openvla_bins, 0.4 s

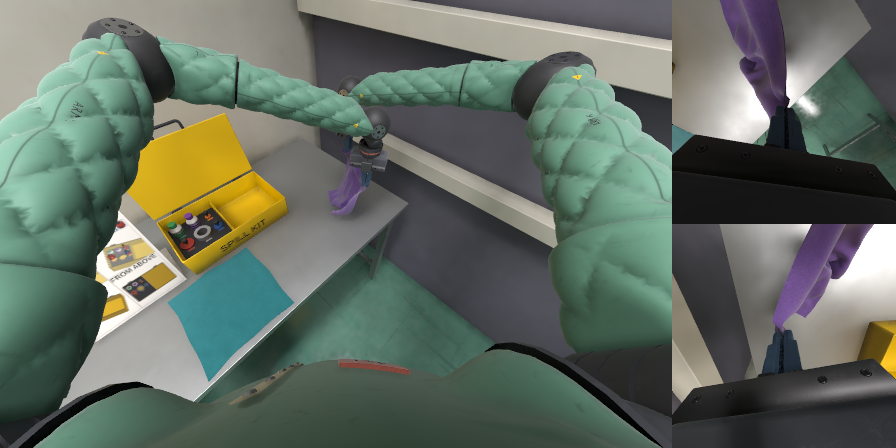R 48 -304 894, 0 61 79, -57 65 -50, 2. L 102 -144 771, 0 61 80, 96 22 -17, 2. Base. Head -5 52. Camera 753, 0 -61 -79

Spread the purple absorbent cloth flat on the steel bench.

113 75 107 128 178 190 6 74 87 98 128 143 147 5 128 128 128 128 128
